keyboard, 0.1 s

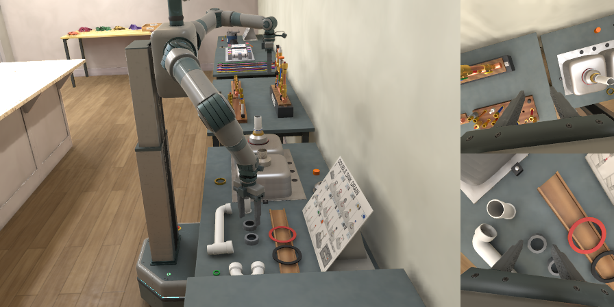R 38 941 1405, 0 100 0, 69 0 -72, 75. L 203 557 2350, 0 100 0, -10 0 -99, 67. Base. Camera 984, -2 42 91, 100 4 0

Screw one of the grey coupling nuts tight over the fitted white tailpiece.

R> f5
